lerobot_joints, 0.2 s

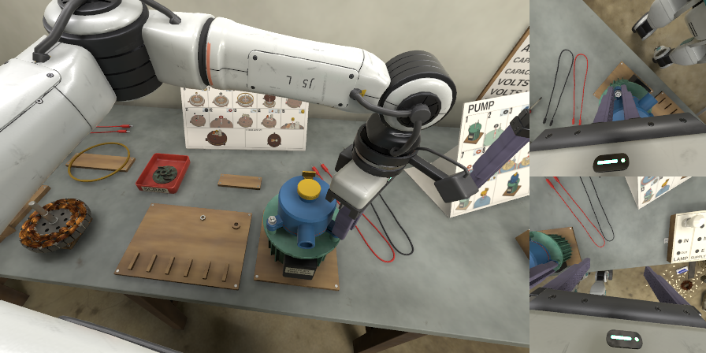R joints 102 57 -83 103 -80 105 -126, 441 -287 278, 0 0 -100, -11 -99 0, 128. L joints 100 3 -97 90 -80 84 -36, 396 -61 183, 0 0 -100, -85 53 0, 18. Torso joints 372. Base. Head 15 48. Camera 146 20 560, 65 17 -74, 26 -97 0
{"right_j1.pos": 101.6, "right_j2.pos": 56.6, "right_j3.pos": -82.8, "right_j4.pos": 102.7, "right_j5.pos": -79.7, "right_j6.pos": 104.8, "right_j7.pos": -125.5, "right_grip.pos": 100, "left_j1.pos": 100.2, "left_j2.pos": 2.6, "left_j3.pos": -96.7, "left_j4.pos": 89.8, "left_j5.pos": -79.8, "left_j6.pos": 84.1, "left_j7.pos": -35.8, "left_grip.pos": 14, "t1.pos": 372.4, "forward.pos": 0.0, "left.pos": 0.0, "turn_left.pos": 0.0, "pan.pos": 15.1, "tilt.pos": 47.9}

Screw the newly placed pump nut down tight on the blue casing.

{"right_j1.pos": 101.5, "right_j2.pos": 56.7, "right_j3.pos": -82.9, "right_j4.pos": 102.7, "right_j5.pos": -79.7, "right_j6.pos": 104.7, "right_j7.pos": -125.6, "right_grip.pos": 100, "left_j1.pos": 101.4, "left_j2.pos": 2.2, "left_j3.pos": -98.1, "left_j4.pos": 88.9, "left_j5.pos": -78.5, "left_j6.pos": 82.6, "left_j7.pos": -9.5, "left_grip.pos": 14, "t1.pos": 372.6, "forward.pos": 0.0, "left.pos": 0.0, "turn_left.pos": 0.0, "pan.pos": 15.3, "tilt.pos": 47.8}
